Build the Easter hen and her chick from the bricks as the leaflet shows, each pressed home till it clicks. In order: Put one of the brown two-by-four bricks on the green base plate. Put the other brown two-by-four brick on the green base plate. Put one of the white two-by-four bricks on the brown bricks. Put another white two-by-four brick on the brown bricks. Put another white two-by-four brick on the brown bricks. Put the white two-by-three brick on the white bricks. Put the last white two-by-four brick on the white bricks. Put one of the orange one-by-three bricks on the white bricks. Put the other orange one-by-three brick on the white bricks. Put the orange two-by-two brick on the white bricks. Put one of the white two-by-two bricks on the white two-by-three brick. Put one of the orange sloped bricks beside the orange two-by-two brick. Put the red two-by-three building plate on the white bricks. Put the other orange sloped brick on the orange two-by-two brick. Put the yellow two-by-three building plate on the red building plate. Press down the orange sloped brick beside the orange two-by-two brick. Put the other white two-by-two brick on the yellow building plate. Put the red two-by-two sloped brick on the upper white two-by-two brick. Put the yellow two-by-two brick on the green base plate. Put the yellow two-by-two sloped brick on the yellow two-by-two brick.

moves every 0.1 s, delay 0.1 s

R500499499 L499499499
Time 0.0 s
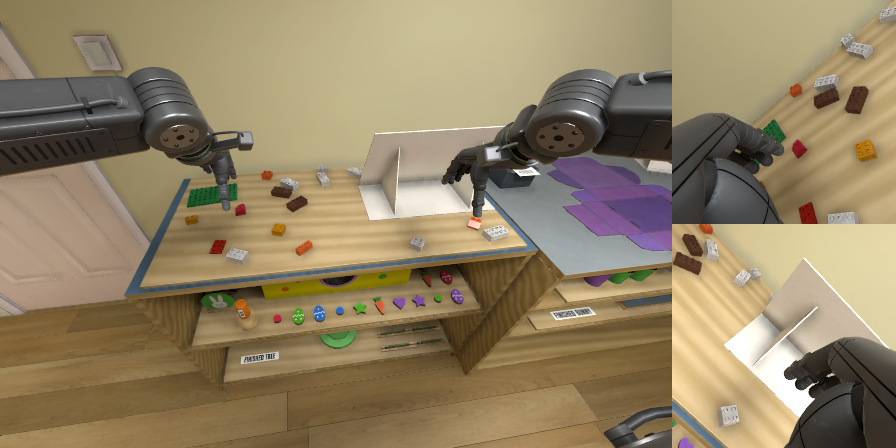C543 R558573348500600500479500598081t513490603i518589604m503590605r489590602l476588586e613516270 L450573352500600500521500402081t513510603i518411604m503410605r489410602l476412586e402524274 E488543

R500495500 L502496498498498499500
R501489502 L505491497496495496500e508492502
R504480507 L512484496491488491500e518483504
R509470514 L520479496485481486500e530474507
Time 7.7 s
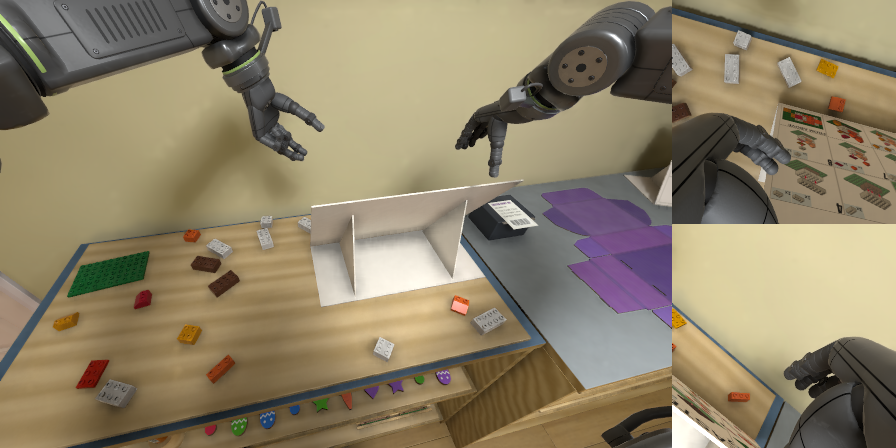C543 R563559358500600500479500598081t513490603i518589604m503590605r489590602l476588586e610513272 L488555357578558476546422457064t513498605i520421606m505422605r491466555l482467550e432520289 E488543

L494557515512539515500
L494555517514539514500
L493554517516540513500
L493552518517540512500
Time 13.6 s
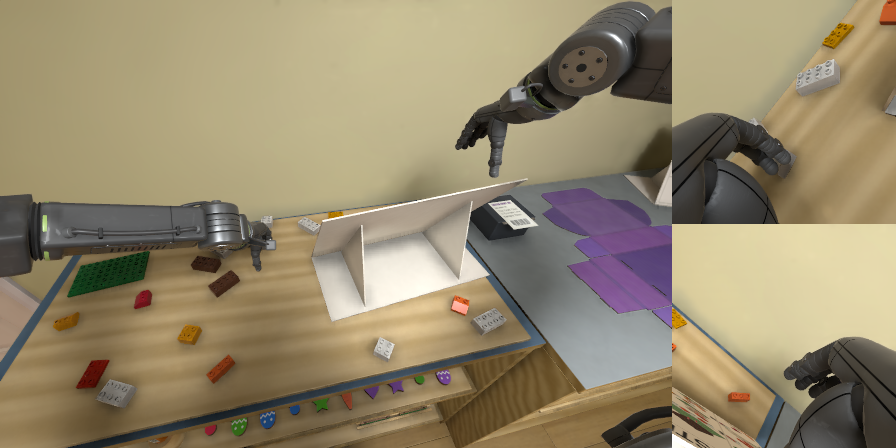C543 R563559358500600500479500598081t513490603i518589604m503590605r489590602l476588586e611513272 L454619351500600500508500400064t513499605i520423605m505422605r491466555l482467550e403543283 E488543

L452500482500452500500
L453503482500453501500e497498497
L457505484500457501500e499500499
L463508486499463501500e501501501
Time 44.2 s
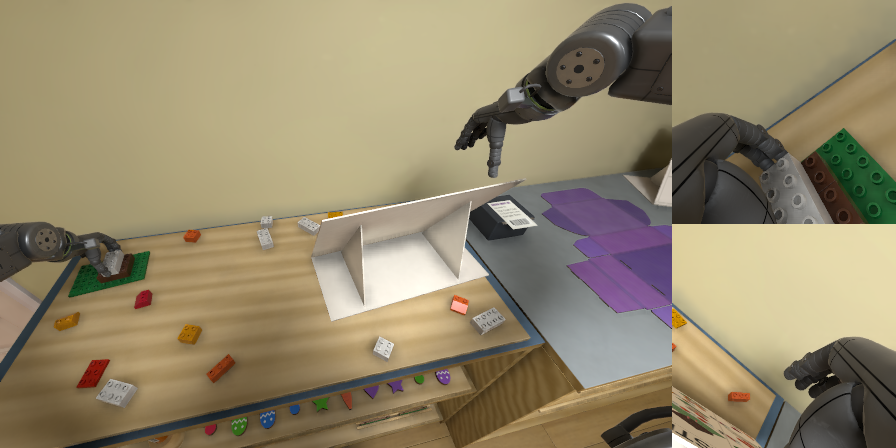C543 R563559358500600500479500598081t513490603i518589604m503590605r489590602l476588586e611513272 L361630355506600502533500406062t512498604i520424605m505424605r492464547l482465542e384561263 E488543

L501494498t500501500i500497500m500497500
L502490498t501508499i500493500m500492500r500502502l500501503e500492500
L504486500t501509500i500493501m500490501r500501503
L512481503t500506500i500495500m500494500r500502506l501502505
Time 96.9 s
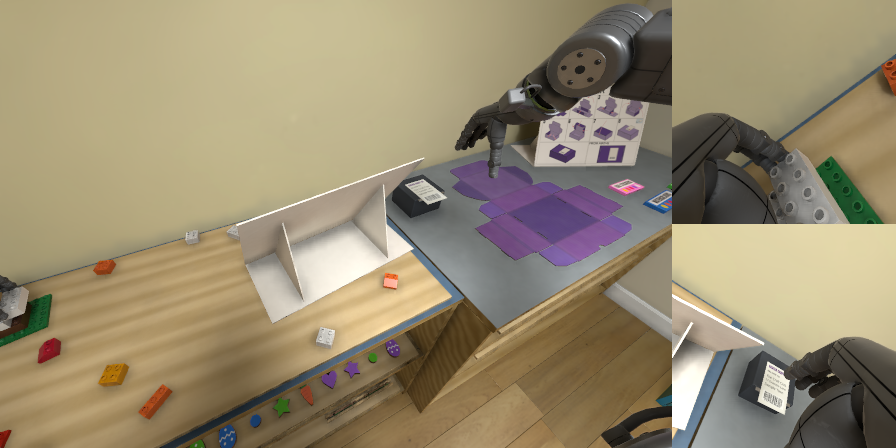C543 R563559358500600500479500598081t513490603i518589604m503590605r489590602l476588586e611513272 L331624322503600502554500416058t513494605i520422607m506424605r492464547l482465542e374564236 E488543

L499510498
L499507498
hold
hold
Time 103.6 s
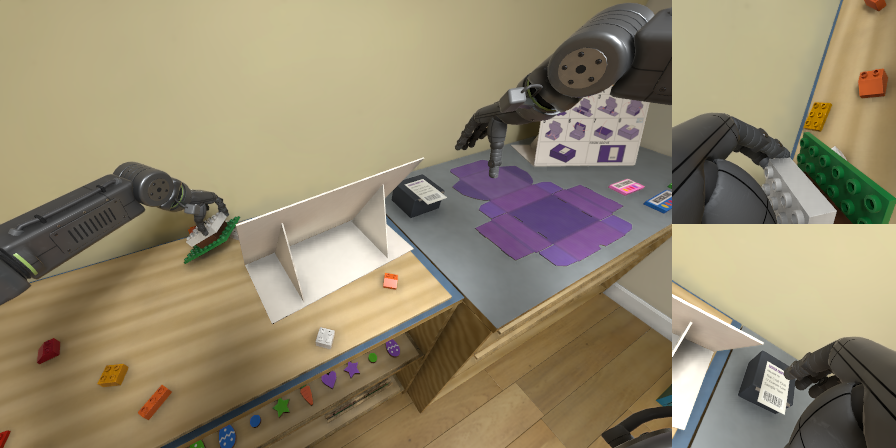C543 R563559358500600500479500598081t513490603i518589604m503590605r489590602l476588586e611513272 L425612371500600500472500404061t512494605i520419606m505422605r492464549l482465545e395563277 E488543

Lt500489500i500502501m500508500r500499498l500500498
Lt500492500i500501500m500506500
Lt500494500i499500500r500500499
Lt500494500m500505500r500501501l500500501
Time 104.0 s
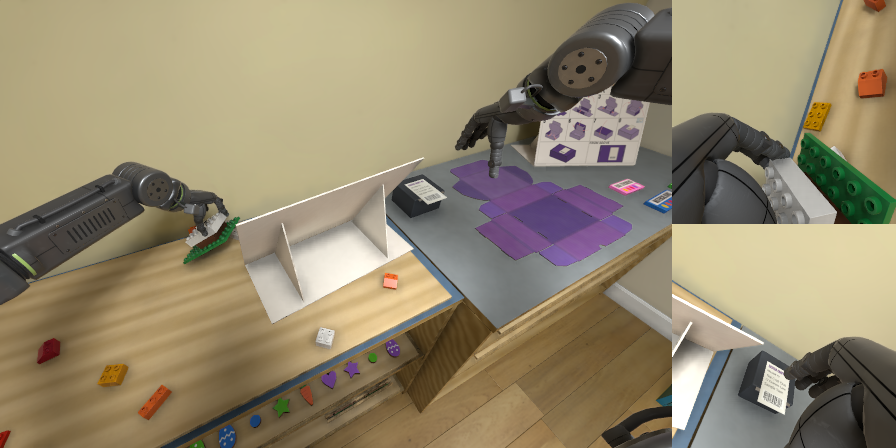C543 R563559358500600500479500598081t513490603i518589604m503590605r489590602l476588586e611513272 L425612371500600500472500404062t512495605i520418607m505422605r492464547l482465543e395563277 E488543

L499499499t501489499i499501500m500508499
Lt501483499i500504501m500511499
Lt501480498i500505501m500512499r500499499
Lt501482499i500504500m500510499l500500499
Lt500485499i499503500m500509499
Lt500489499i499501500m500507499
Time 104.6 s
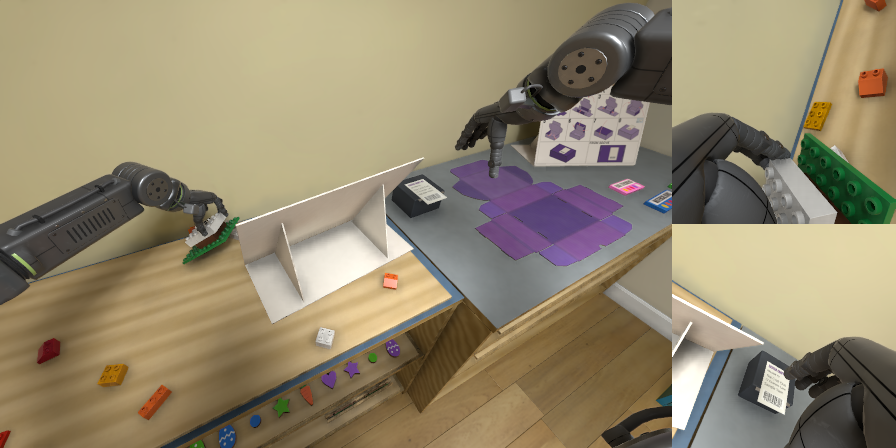C543 R563559358500600500479500598081t513490603i518589604m503590605r489590602l476588586e611513272 L424612371500600500473500404061t512494605i520419606m505423605r492464548l482465543e395563277 E488543

Lt500492500i500499500m500506500
Lt500494500m500505500l500500501
Lt500496500r500501501
L500500496t500497500i500499500m500504500r500501503l501501502
L500500493500501500500l501501503
L499500487500502500500t500495500i500501500m500506500r500501503
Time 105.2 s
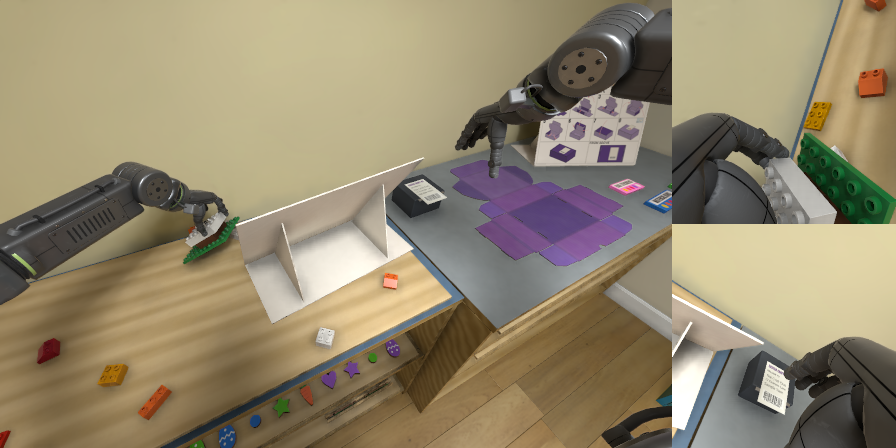C543 R563559358500600500479500598081t513490603i518589604m503590605r489590602l476588586e611513272 L425612371500600500472500404064t512495604i520416606m505422605r492465549l482466544e395564277 E488543

L498501482500503500500t500491500i500503501m500508500r500500501l500500501
L497502476499504500500t500487500i500504501m500509500r499500498l500499499
L495504471499505500500t500488500l500500498
L494505468499506500500t500489499l500499498
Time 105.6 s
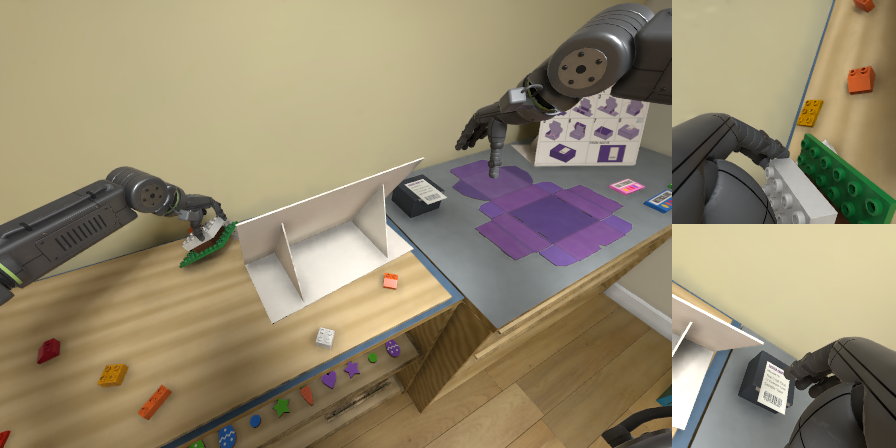C543 R563559358500600500479500598081t513490603i518589604m503590605r489590602l476588586e611513272 L424612365500600500469500405062t512494605i520418606m505422605r492465550l482466545e391564272 E488543

L492506467500506499500t500487499i500504500m500510499r500499498
L492506467500506499500t500486499l500499499
L491507467500506500500t500487499m500508499
L490509467499507500500t500491500i500501501m500507500l500500499
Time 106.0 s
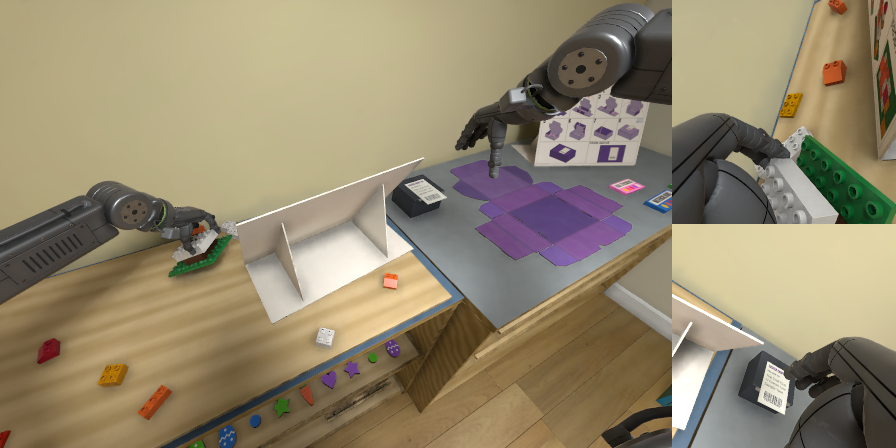C543 R563559358500600500479500598081t513490603i518589604m503590605r489590602l476588586e611513272 L422615355500600500463500407061t512494604i520419606m505422605r491464548l482465544e385565263 E488543

L489509468499507500500t501493500i499499500m500505500
L489510468499507500500t501496500r500500501l501500501e487499476
L489511468500506500500m500505500r500501502l501501502
L489512469500506500500t501492500m500507500
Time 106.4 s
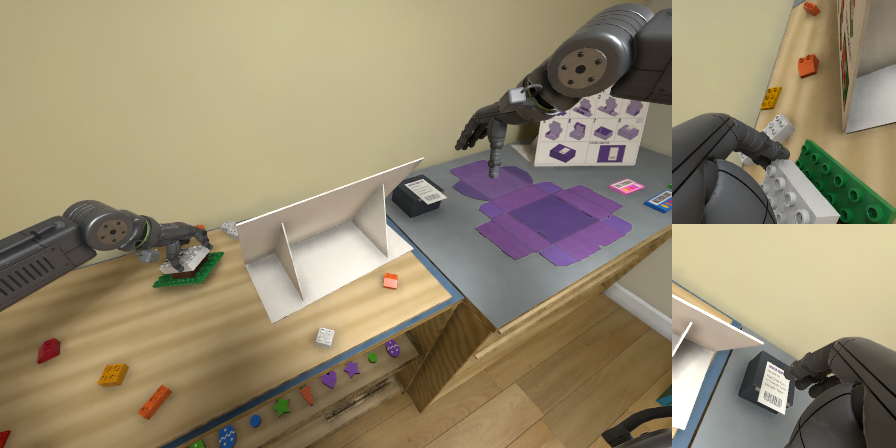C543 R563559358500600500479500598081t513490603i518589604m503590605r489590602l476588586e611513272 L419618345500600500456500410062t512495604i519419607m505422605r491464548l482465544e380565255 E488543

L489513471500506500500t501488500i500501500m500508499r499500500l501500500
L490513473499506500500t500487500r500499499l500499499
L491513476499505500500r500499498
L492513479499504499500t500488500i499499500l500500499
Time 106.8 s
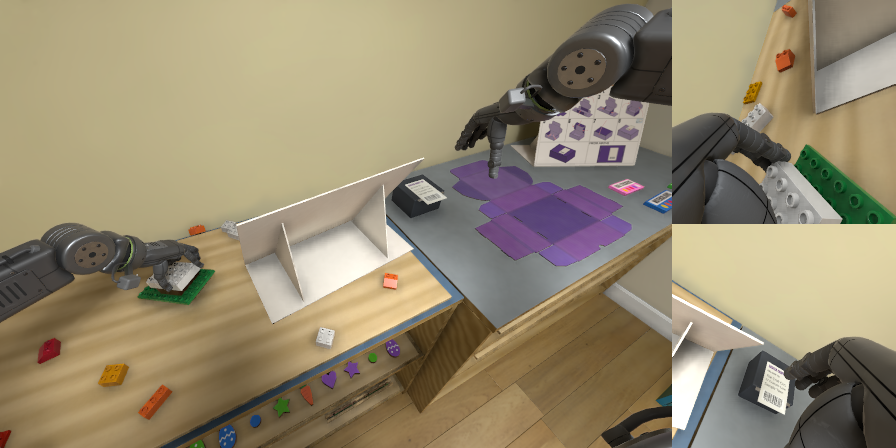C543 R563559358500600500479500598081t513490603i518589604m503590605r489590602l476588586e611513272 L415622337500600500450500413061t512495605i520420607m505423605r491464548l482465544e377566247 E488543

L494513481500504499500t501487500l500500499
L494512485500503500500t501486499i499500499m501508499
L496511488t501486499i499502500m501510499
L497510491i499503500
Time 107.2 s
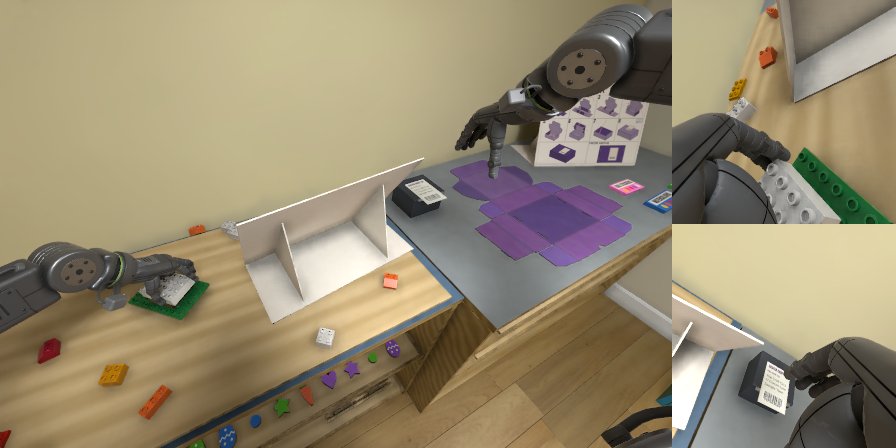C543 R563559358500600500479500598081t513490603i518589604m503590605r489590602l476588586e611513272 L413626331500600500447500415061t512493605i520419606m505422605r491464547l481465543e376567243 E488543

L499508493500501500500t501490499i499502500m501508500
L500506495t501493500i499500500m501507500
Lt501495500i499499500m500506500
Lt501496500i499499500m500505500r500501501l501500501
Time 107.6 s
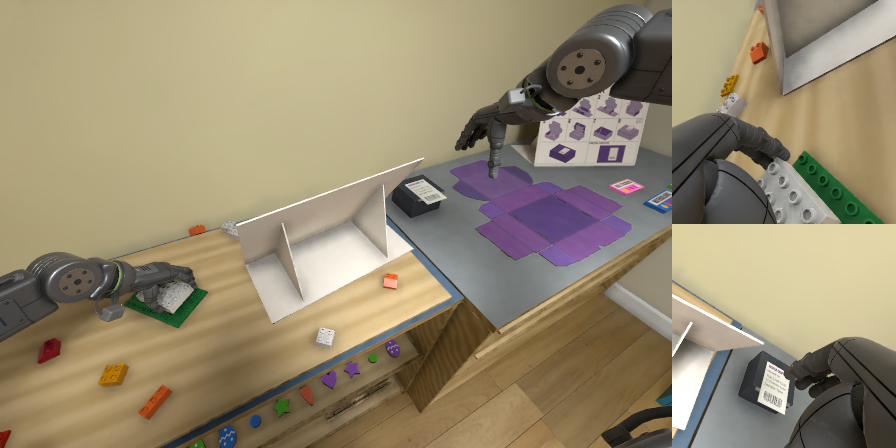C543 R563559358500600500479500598081t513490603i518589604m503590605r489590602l476588586e611513272 L413629329500600500446500416062t512494605i520418606m506421605r491464547l481465543e376567242 E488543

Lt500497500i499499500r500501502l501501502
Lt500498500i500499500m500504500r500501503l501501503
Li501499500r500501503l500501503
Lt500496500i501500500m500505500
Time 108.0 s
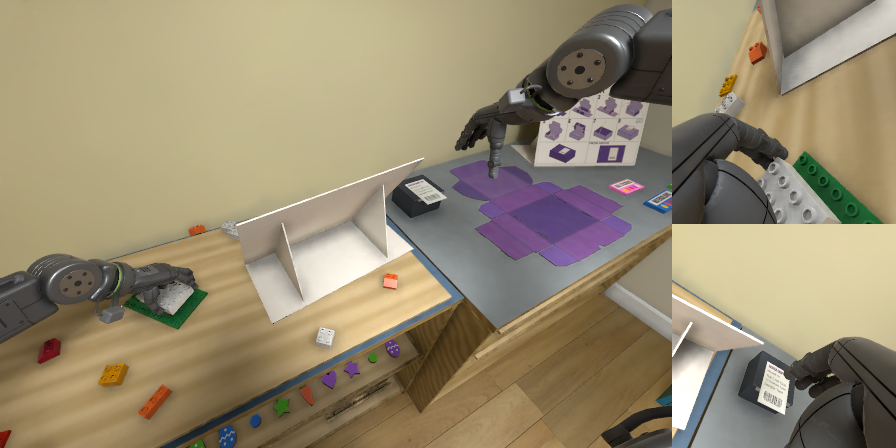C543 R563559358500600500479500598081t513490603i518589604m503590605r489590602l476588586e611513272 L413629329500600500446500416064t512495604i519416606m506421605r492465550l482466545e376567242 E488543

Lt500498500m500503500l501500500
L500500499501500501500t500499500i499500500m500500501r500500499l500500499
Lt500501500i499499500m500499500
L500500499500500500500t500502500i499498500m500498500
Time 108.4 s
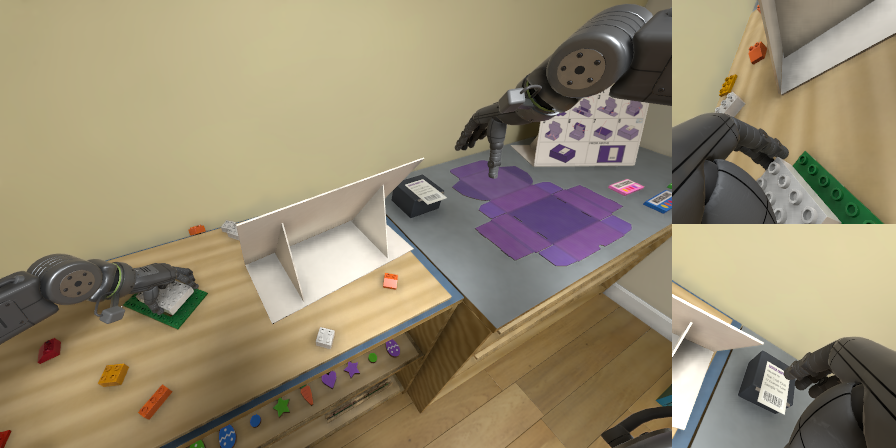C543 R563559358500600500479500598081t513490603i518589604m503590605r489590602l476588586e611513272 L413629329499600501446500416065t512495604i519415606m506420605r492466550l482466546e376567242 E488543

Lt500503500i500498499m500498499r500499499
Lt500503500m500497500l500500499
L500496499t500511500i500497499m500494500r500500502l501500501
L500490498i501495499r500500502l500500502
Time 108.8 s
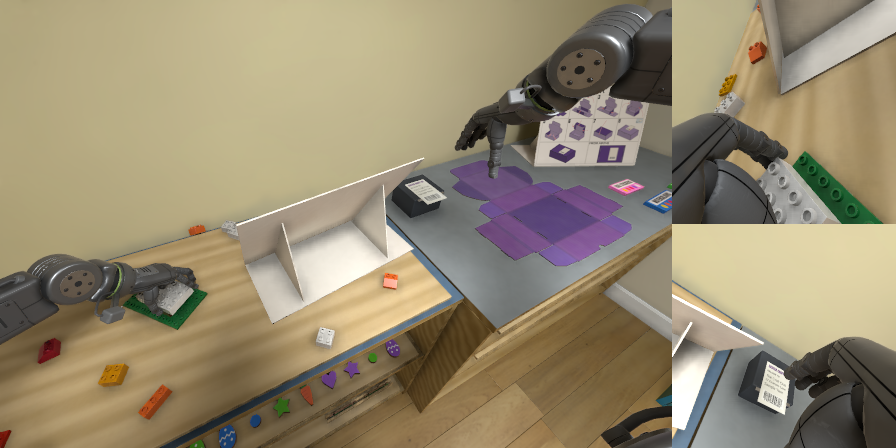C543 R563560358500600500479500598081t513490603i518589604m503590605r489590602l476588586e611513272 L413629329500600500446500416073t512501605i519416606m506416605r492465550l482467545e376567242 E488543

L497483493500499500500i501494498m500497500l500500503
L493478484500496500500i501497499r500500502
L487476471500493500500
L480477456500489500500r500500502l501500501
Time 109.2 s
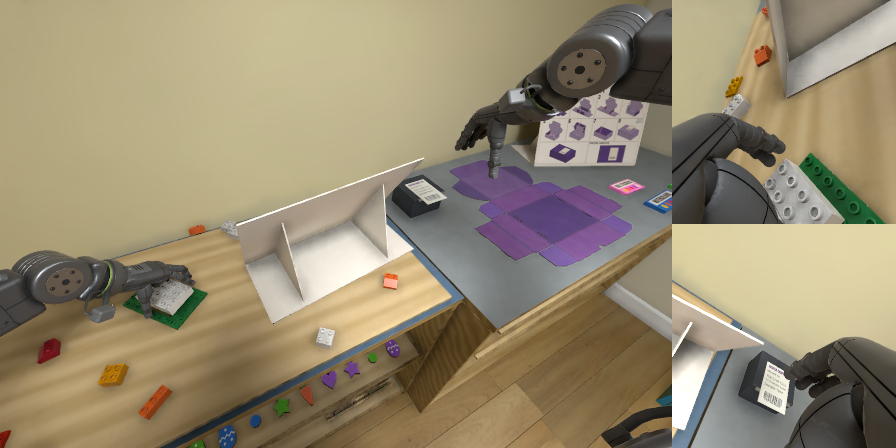C543 R563560358500600500479500598081t513490603i518589604m503590605r489590602l476588586e611513272 L411623325500600500449500414081t512507604i520410604m506413605r492465553l481467548e374564237 E488543

L475480444500486500500r500500502
L471484436500484499500i500502500l500500501
L469489431499483499500i500503501
L468492429499482499500r500501501
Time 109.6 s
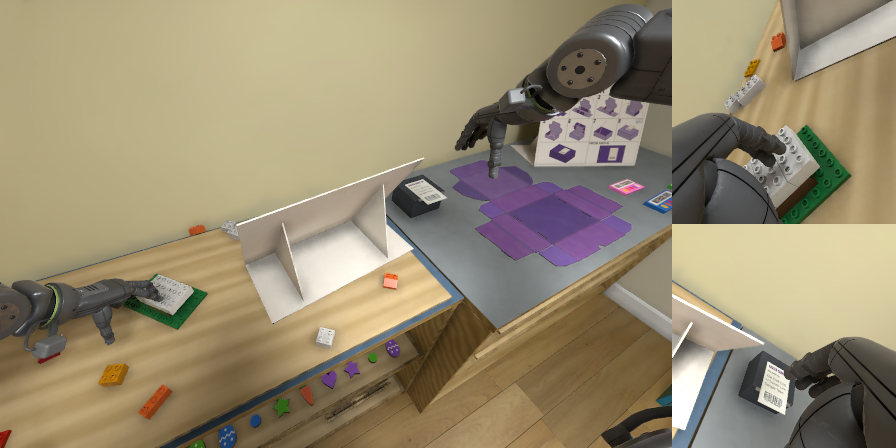C543 R563559358500600500479500598081t513490603i518589604m503590605r489590602l476588586e611513272 L402618307500600501463501407081t512508604i520413605m506413605r492465555l482467549e373558216 E488543

L468496428499482500500e516476422
L468498428499481500500
L468502428500481500500l501501501
L468505428500482500500
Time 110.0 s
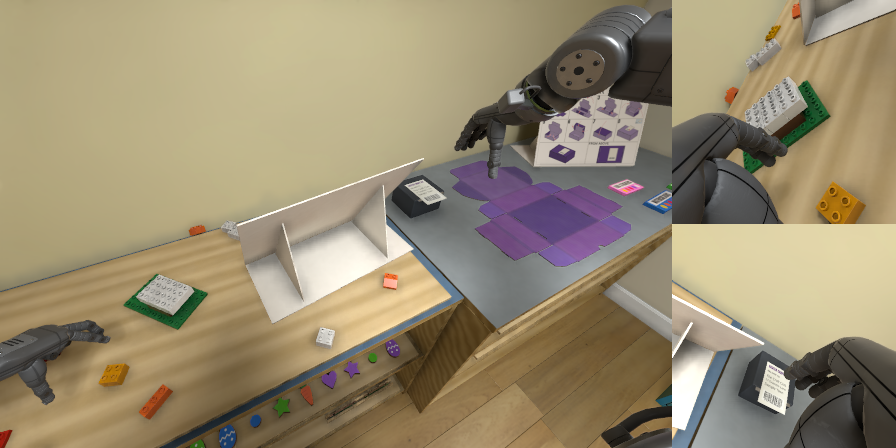C543 R563560358500600500479500598081t513490603i518589604m503590605r489590602l476588586e611513273 L392617285500600501483500401081t512508604i520414605m506413605r492466556l482467550e379550192 E488543

L470509433499483500500
L474511441499485500500
L480514454499488500500
L486515468
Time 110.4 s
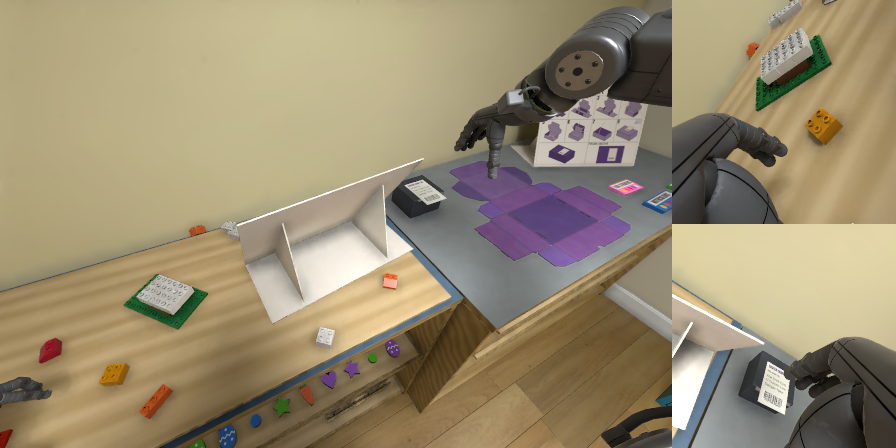C543 R563560358500600500479500598081t513490603i518589604m503590605r489590602l476588586e610513273 L383621266500600500500500400081t512508604i520414605m506413605r492466556l482468550e389543177 E488543

L492513481500496500500
hold
L499503496500499500500
L500501498
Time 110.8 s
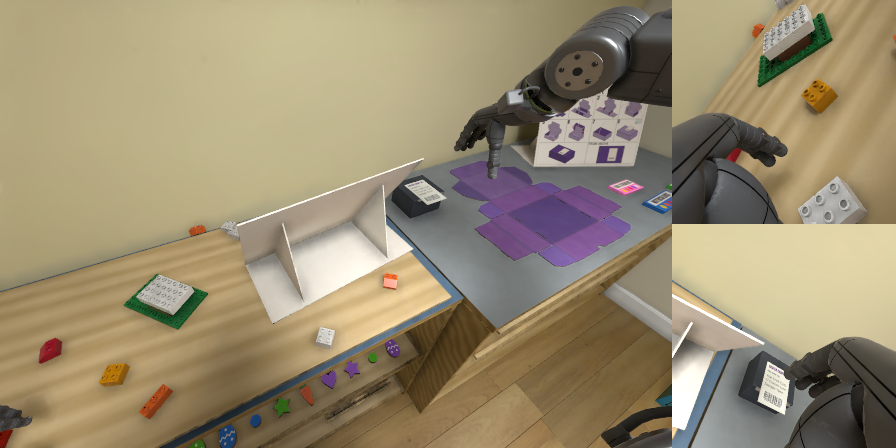C543 R563560358500600500479500598081t513490603i518589604m503590605r489590602l476588586e611513273 L381624261500600500504500400081t512508604i520414605m506413605r492466556l482468550e391542175 E488543

L500500499
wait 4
L501500500
Le500503500
hold
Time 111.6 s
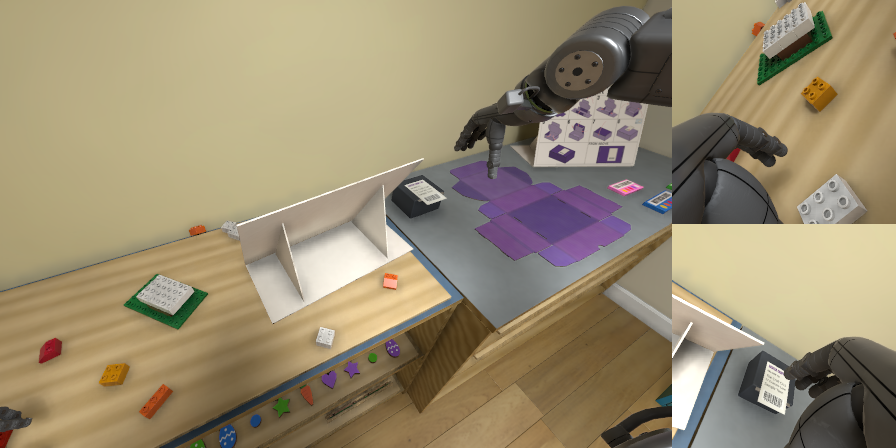C543 R563560358500600500479500598081t513490603i518589604m503590605r489590602l476588586e610513273 L381624261500600500504500400081t512508604i520414605m506413605r492466556l482468550e391543175 E488543

hold
L500499500
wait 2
L502503500t501493500i500505500m500506500
L503508501t501488500i500511500m500512500
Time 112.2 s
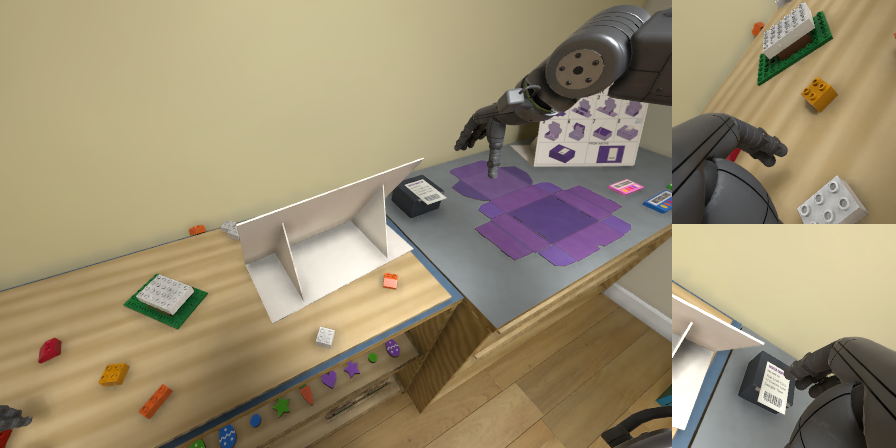C543 R563560358500600500479500598081t513490603i518589604m503590605r489590602l476588586e610513273 L381624261500600500504500400078t512506604i520415606m506415605r492466556l482468550e390543175 E488543

L503515502t500488500i500511500m500513500
L502520502t500489500i500511500m500512500
L502521501t500494500i500505500m500505500
L502519500t500494500i500504500m500505500
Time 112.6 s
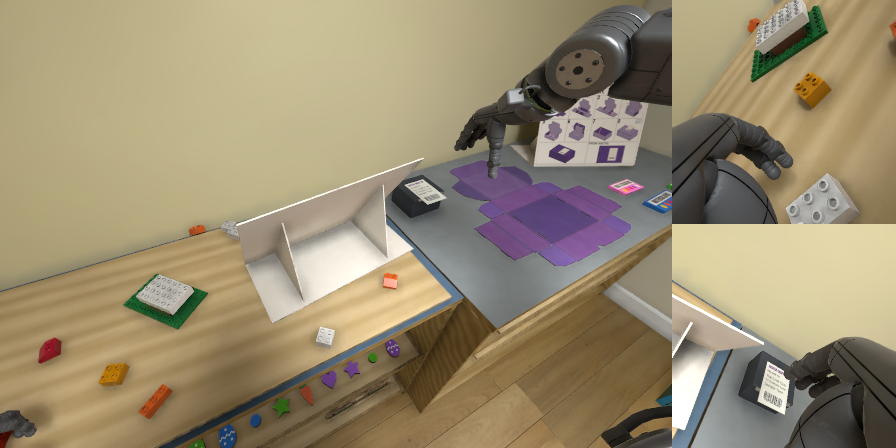C543 R563560358500600500479500598081t513490603i518589604m503590605r489590602l476588586e610513273 L382630262500600500504500400050t513492605i520429606m506430605r492466556l482468550e388545177 E488543

L501515499t499500500i500501500m500501500
L500511499t500493500i500503500m500504500r500500499l500500499
Lt500499500i500502500m500502500r499500500
Lt501494500i500503500m500503500r500500499
